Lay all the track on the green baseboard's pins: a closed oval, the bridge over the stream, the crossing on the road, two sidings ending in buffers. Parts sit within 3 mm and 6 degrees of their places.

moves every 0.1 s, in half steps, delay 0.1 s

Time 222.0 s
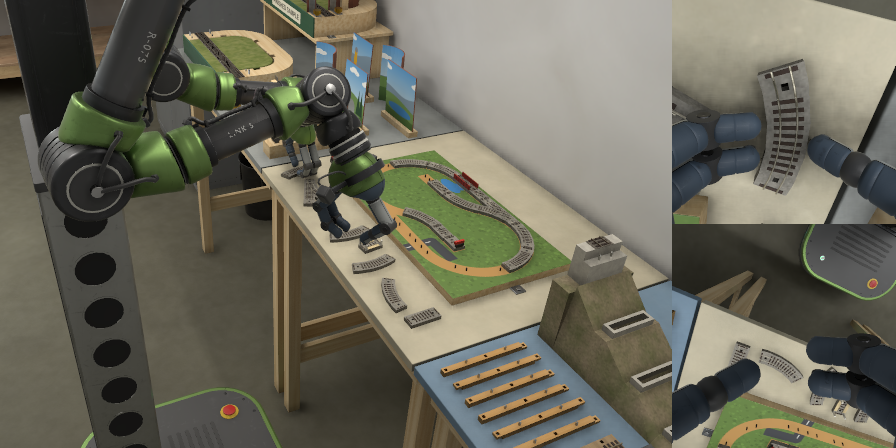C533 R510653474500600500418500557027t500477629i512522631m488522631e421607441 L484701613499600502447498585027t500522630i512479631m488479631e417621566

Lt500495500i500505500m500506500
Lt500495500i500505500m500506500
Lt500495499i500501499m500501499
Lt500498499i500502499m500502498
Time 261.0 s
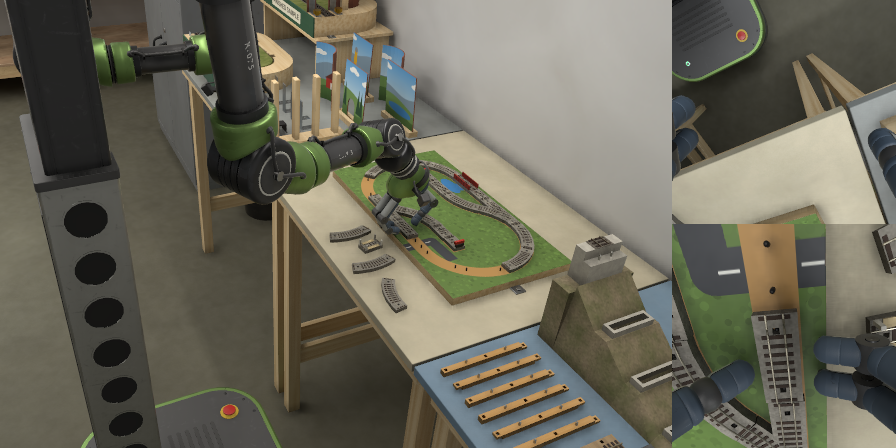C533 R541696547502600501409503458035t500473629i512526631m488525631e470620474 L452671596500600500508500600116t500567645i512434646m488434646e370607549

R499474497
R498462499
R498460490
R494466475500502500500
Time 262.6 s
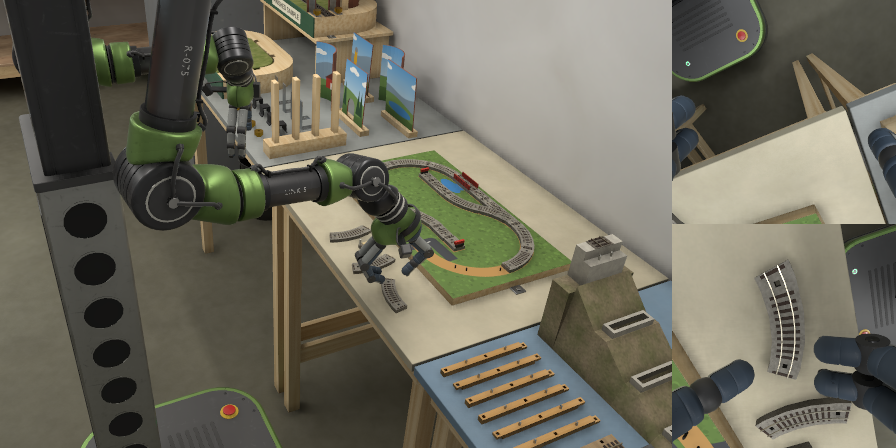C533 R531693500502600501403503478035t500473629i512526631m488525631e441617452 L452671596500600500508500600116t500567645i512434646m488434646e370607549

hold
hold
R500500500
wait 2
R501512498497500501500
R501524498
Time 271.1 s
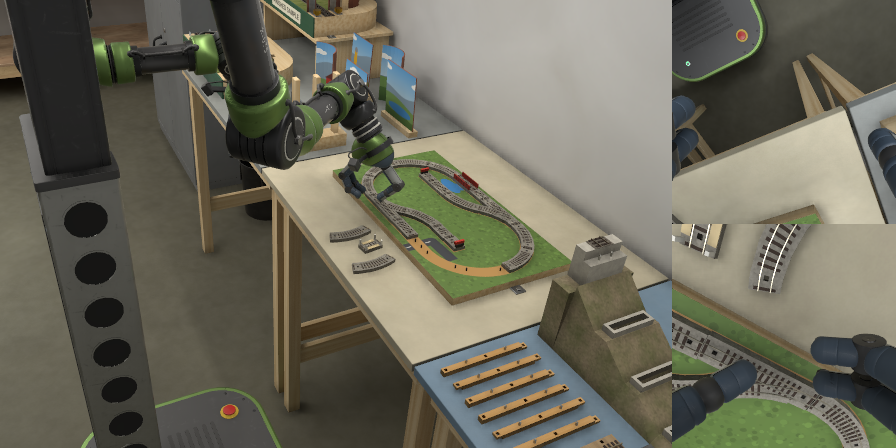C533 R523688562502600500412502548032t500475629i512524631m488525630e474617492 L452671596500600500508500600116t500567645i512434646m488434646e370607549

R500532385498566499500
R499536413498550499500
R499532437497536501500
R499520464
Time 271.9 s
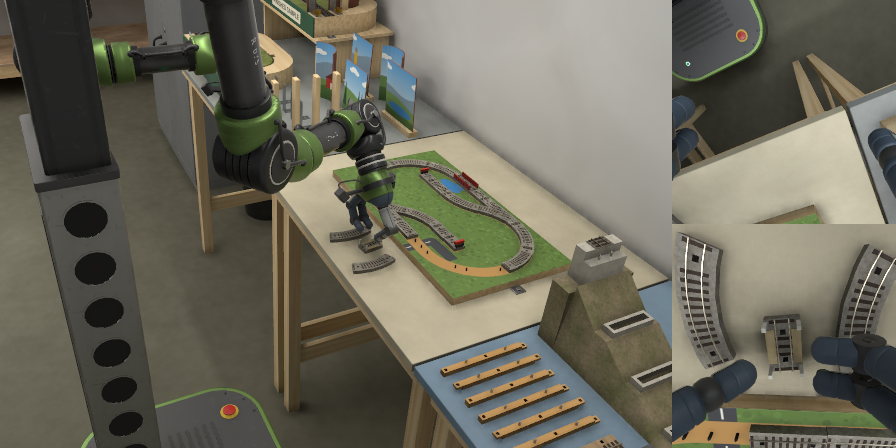C533 R523695537501600498446502584032t500475629i512524631m488525630e471620480 L452671596500600500508500600116t500567645i512434646m488434646e370607549

R498512499
R498522499
R498530499
R498528499
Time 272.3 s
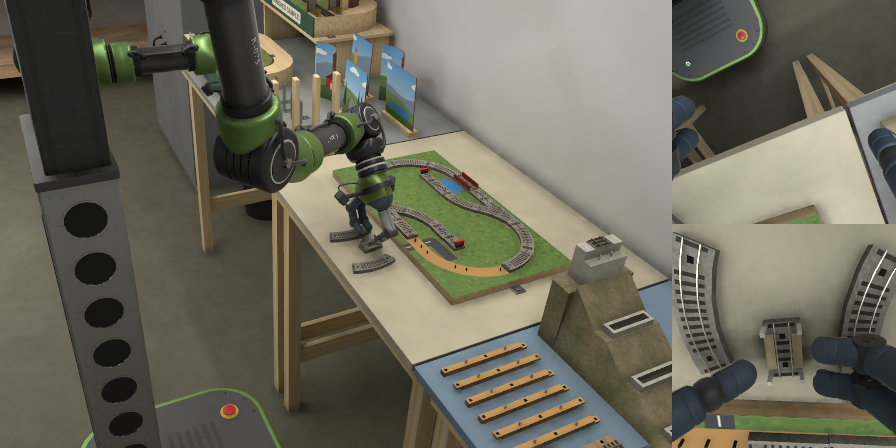C533 R523697537501600498446502584032t500475629i512524631m488525630e472620480 L452671596500600500508500600116t500567645i512434646m488434646e370607549

R500522500
R500514500
hold
R498502499
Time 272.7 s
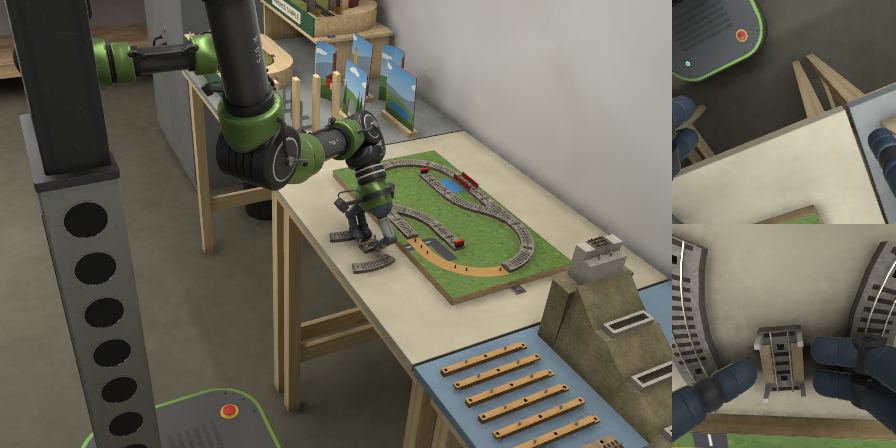C533 R523701537501600498446502584032t500475629i512524631m488525630e473619482 L452671596500600500508500600116t500567645i512434646m488434646e370607549

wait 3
Rt500504500i500496500m500496500
Ri500495500m500495500
Rt500504500i500495500m500495500
Rt500504500i500495500m500495500
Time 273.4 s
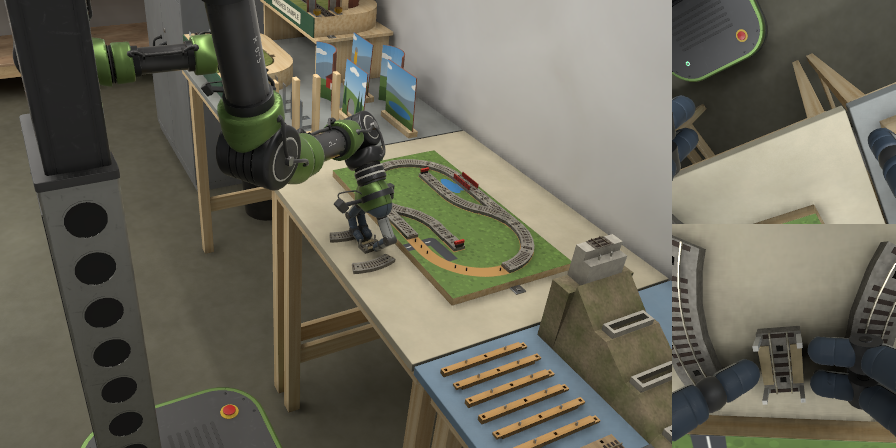C533 R523701537501600498446502584027t500478629i512521631m488522630e473619482 L452671596500600500508500600116t500567645i512434646m488434646e370607549

Rt500504500i500495500m500495500
Rt500504500i500495500m500495500
Rt500504500i500495500m500495500
Rt500504501i500501500m500495500
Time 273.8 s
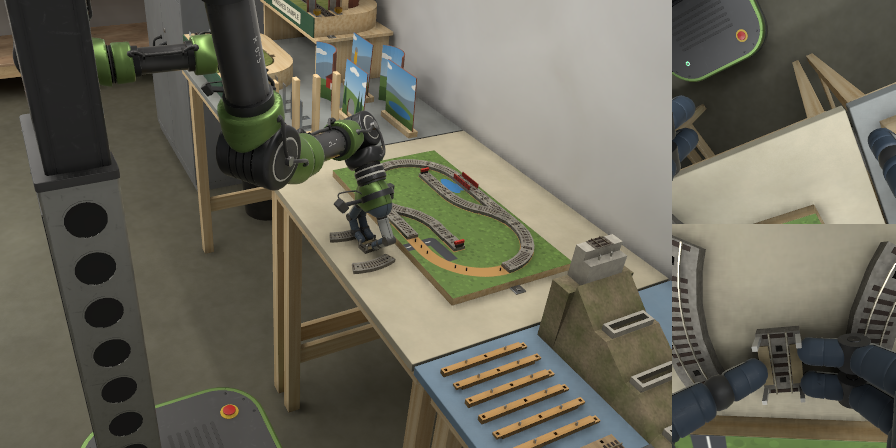C533 R523701537501600498446502584018t500482629i512517631m488517630e473619482 L452671596500600500508500600116t500567645i512434646m488434646e370607549

Rt500500501i500499499m500499499
R499502497t500503498i500497498m500498498
Rt500505496i500495498m500495497
Rt500507496i500494498m500494497
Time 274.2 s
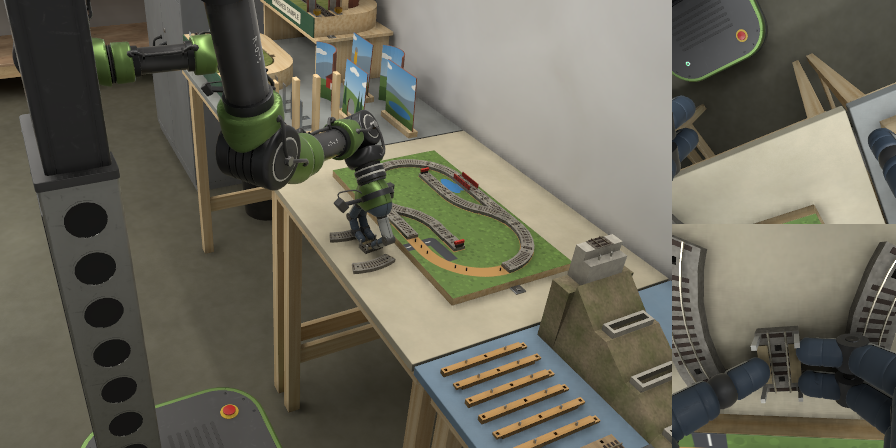C533 R523701537501600498446502584016t500483630i512516631m488516631e473619482 L452671596500600500508500600116t500567645i512434646m488434646e370607549

R499500497
R499494497
R499486497
R500470500
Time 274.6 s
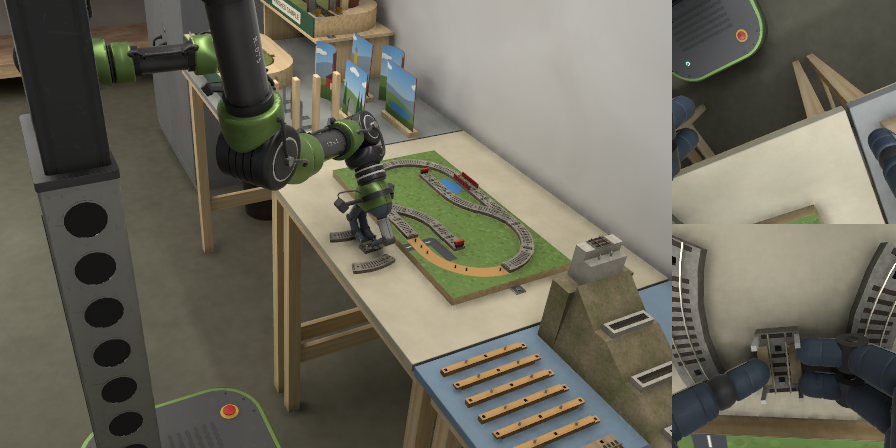C533 R523701537501600498446502584016t500483629i512516631m488516631e472619481 L452671596500600500508500600116t500567645i512434646m488434646e370607549

R500458500500498500500
R505446498500488500500
R512444497500476500500
R524452496500458500500
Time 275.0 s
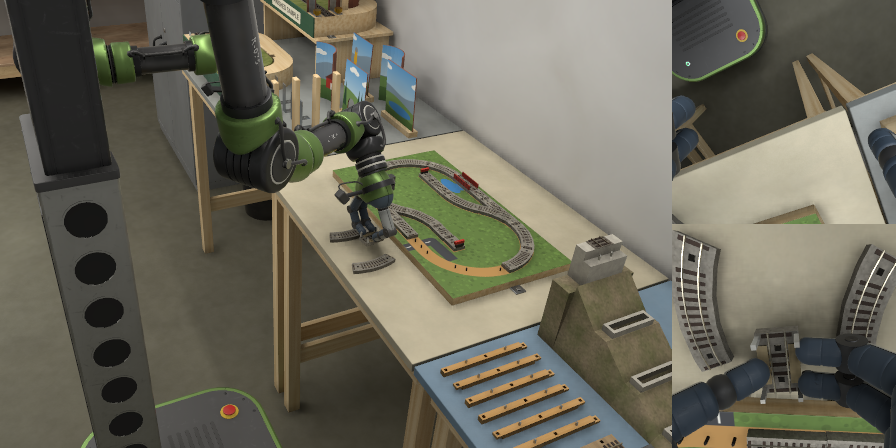C533 R523694537501600498445502583016t500483629i512515631m488515631e471620480 L452671596500600500508500600116t500567645i512434646m488434646e370607549

R534468494500442500500
R543482494500426500500
R548492492500414500500
R551498491500408500500
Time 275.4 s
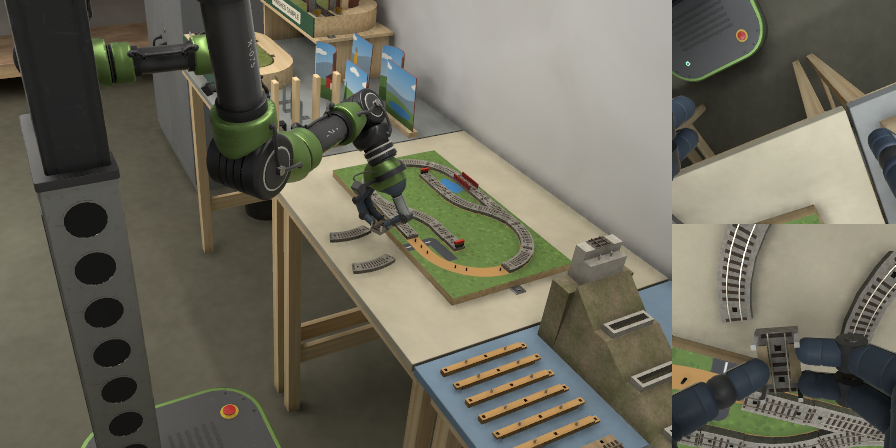C533 R529688537501600499422502562016t500483629i512515631m488515631e470620476 L452671596500600500508500600116t500567645i512434646m488434646e370607549

R553500492501406498500
R553502492501406498500
R553504492503408499500
R548512492501416498500
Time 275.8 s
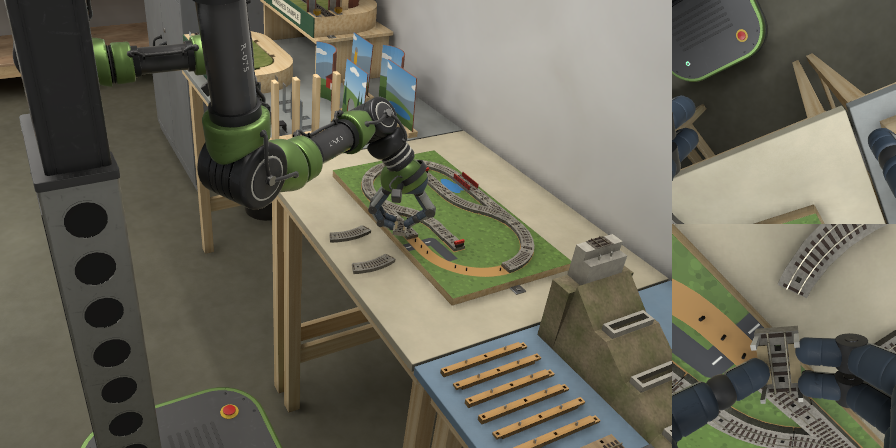C533 R537688536501600499402501518016t500483629i512515631m488515631e467621471 L452671596500600500508500600116t500567645i512434646m488434646e370607549

R541520493501426498500
R531522495502444496500
R521520497501460498500
R512512497501478498500
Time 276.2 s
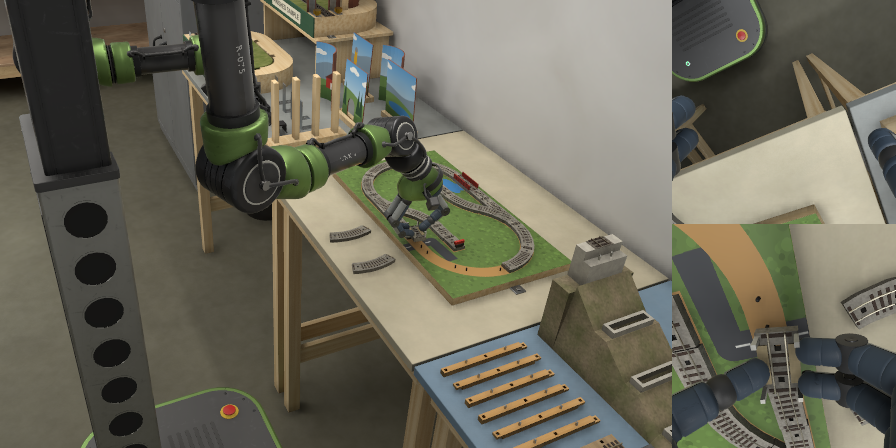C533 R546691534501600500406501466016t500483629i512515631m488515631e467621469 L452671596500600500508500600116t500567645i512434646m488434646e370607549

hold
hold
hold
hold
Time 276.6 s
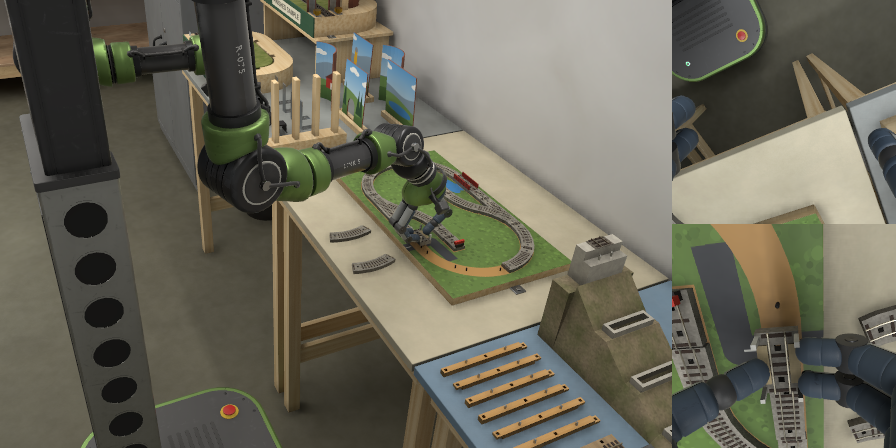C533 R547692534502600500410502457016t500483629i512515631m488515631e467621469 L452671596500600500508500600116t500567645i512434646m488434646e370607549

hold
hold
R497500501
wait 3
R498502499
R498508499
